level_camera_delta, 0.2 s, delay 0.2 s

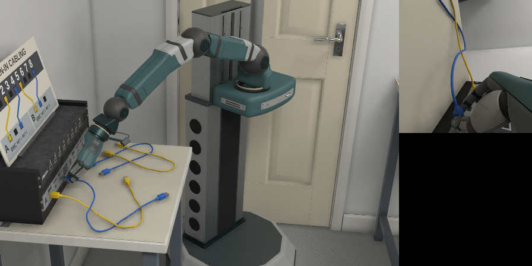R -360 891 1513, -64 77 4, -5 1 -100, 2, tips 17 35 125, 17 59 125, 7 46 63. Base. Camera 949, 1 44 90, 100 -1 0

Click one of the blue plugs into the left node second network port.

R496500500500500500498t502518494i502483494m500500499 B500500500
